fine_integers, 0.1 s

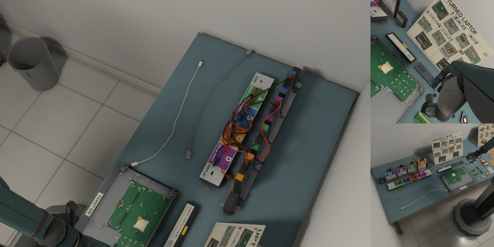R 103 -407 192, -3 20 -98, 9 -97 -21, 9, tips 17 29 107, 17 65 108, 6 43 74. Base. Camera 73 -804 1431, 36 27 -89, 46 -88 -7
10283,-40681,19237,-29309,-1396,333,946,1741,2950,10675,1744,6481,10810,577,4309,7433,0,0,0

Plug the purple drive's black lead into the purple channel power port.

10217,-40718,19197,-29313,-1405,311,1215,1741,2650,11075,1644,6881,11410,567,4313,7448,13,0,2
